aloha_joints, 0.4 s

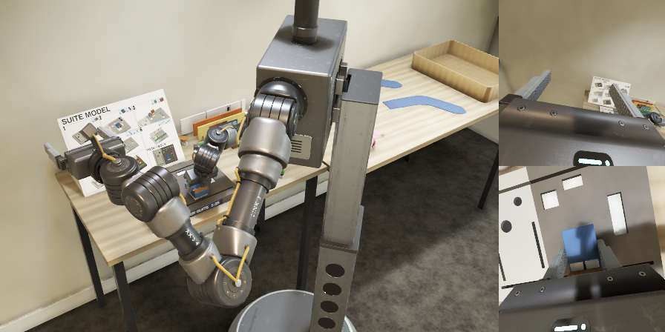R joints 19 12 -56 93 -35 -98 -51, 422 -110 856, 34 -30 -89, -66 -75 0, 55. L joints 2 56 50 125 -65 12 -99, 465 441 1406, 82 -56 -7, -57 -82 -6, 110. Torso joints 933. Base. Camera -134 1226 2022, 21 -77 -60, -97 -26 1
[0.038, 0.986, 0.879, 2.182, -1.129, 0.212, -1.720, 1.00, 0.330, 0.205, -0.985, 1.620, -0.608, -1.707, -0.882, 0.50, 0.933, 0.000, 0.000, 0.000]

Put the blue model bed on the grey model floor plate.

[0.038, 0.986, 0.878, 2.182, -1.129, 0.212, -1.721, 1.00, 0.341, 0.205, -1.008, 1.597, -0.604, -1.690, -0.865, 0.41, 0.933, 0.000, 0.000, 0.000]
